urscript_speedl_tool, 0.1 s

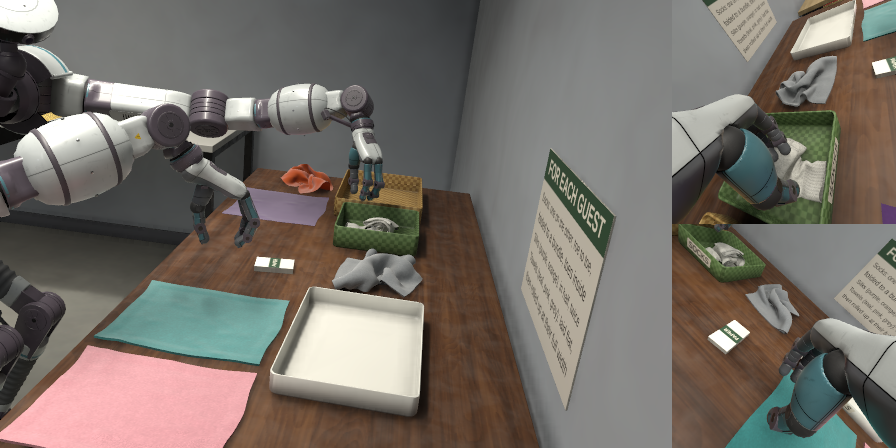R -192 472 1210, 0 100 -1, 98 0 18, 49, tips 21 23 153, 30 93 154, 6 93 154. L 112 483 1665, -5 100 -2, -49 -1 87, 38, tips 21 -28 153, 30 -86 155, 6 -86 155. Base. Camera 1402, 3 33 94, 100 -9 0

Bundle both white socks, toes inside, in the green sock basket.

speedl(in_tool([0.000, 0.000, 0.000, 0.00, 0.00, 0.00]), a=5) # right
rq_move(149) # right
set_thumb([0.000, 0.000, 0.000]) # right
set_index([0.000, 0.000, 0.000]) # right
set_middle([0.000, 0.000, 0.000]) # right
speedl(in_tool([0.008, -0.014, 0.026, -0.01, 0.08, 0.56]), a=5) # left
rq_move(188) # left
set_thumb([-0.008, 0.070, 0.018]) # left
set_index([0.000, -0.061, 0.008]) # left
set_middle([0.010, -0.034, 0.010]) # left
set_base([0.000, 0.000, 0.00])
